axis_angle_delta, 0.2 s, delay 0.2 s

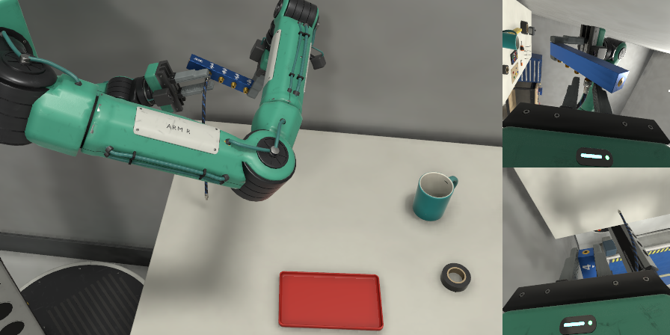R 575 -177 269, -35 23 -91, -69 -72 8, 25. L 480 -127 310, 71 -64 30, -17 26 95, 23. Camera -45 -996 1214, 38 52 -77, 79 -61 -1

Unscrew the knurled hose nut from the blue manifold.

right position: 0.1 0.0 0.0; rotation: 0.57 0.82 0.01 0.4; gripper: 0.0
left position: 0.2 0.0 0.2; rotation: 0.69 0.72 -0.08 34.2
